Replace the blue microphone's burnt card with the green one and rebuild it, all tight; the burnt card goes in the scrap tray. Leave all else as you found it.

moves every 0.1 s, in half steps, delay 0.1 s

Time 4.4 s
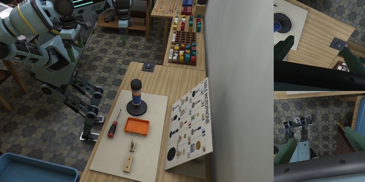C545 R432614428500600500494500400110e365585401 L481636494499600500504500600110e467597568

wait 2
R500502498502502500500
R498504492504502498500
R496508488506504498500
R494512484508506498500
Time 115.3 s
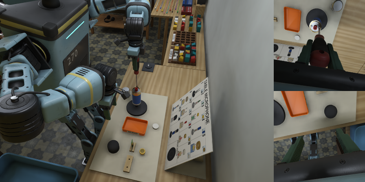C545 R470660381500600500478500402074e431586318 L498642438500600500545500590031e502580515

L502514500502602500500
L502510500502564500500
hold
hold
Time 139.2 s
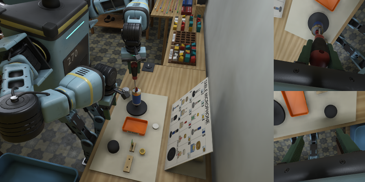C545 R470660381500600500478500402074e431586318 L496644429500600501403501475031e501577505

L500504496496390500500
L500504496496390500500e494478498
L502504498496390500500
L502504498496390500500
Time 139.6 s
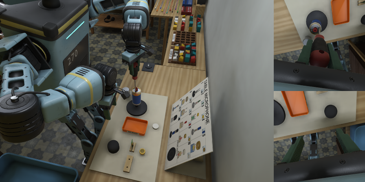C545 R470660381500600500478500402074e431586318 L496644429500600501444501417031e500574504

L502504498496390500500
L502504498498390500500e490476496
L500504498498390500500
L500496498498390500500
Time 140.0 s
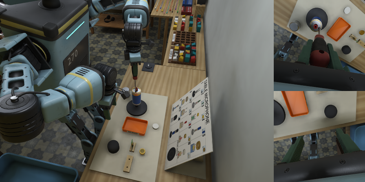C545 R470659381500600500478500402074e431586318 L497644429500600501534501406031e498568503

L500490500498406500500
L500488500498482500500
L500494500500564500500
L500500498500602500500
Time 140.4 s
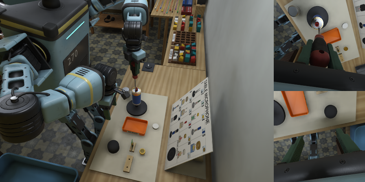C545 R470660381500600500478500402074e431586318 L496642429500600500557500418031e497566503

L500500498500610500500e508520504
L500500498500610498500
L498500498500610498500
L498500500502608498500
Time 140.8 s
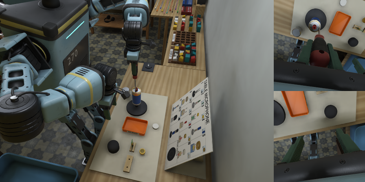C545 R470660381500600500478500402074e430586318 L496642428500600500477500403031e498570504

L500500500502608500500
L500500500500610500500
L498500502500610500500
L498500502502608498500e504512502
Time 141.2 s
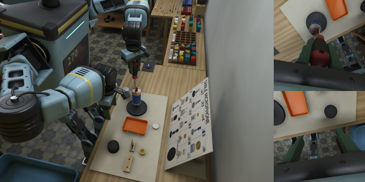C545 R470660381500600500478500402074e431586318 L496642428500600500412500452031e500576505

L498500500502608498500
L498500500502610500500
L500500502500610500500
L500500502500608500500
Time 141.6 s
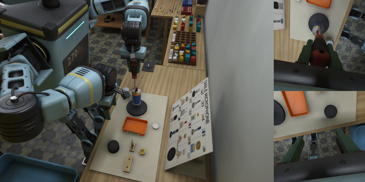C545 R470660381500600500478500402074e431586318 L496642429500600500405500532031e501579505

L500500502502608500500
L500500502502610498500e502508502
L500500502500610500500
L502500502502610500500
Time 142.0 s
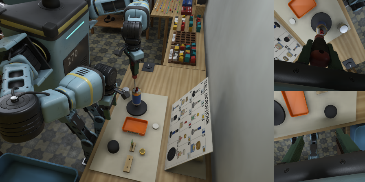C545 R470660381500600500478500402074e431586318 L496642429500600500460500592031e502583506

L502500502502610498500
L502500500502610498500
L502502502502608500500
L502508500502608500500e502510502
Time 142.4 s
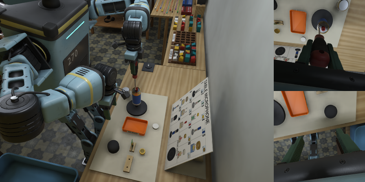C545 R470660381500600500478500402074e431586318 L496643429500600500551500586031e503587507

L502512500500602500500
L500510500500564500500
hold
hold
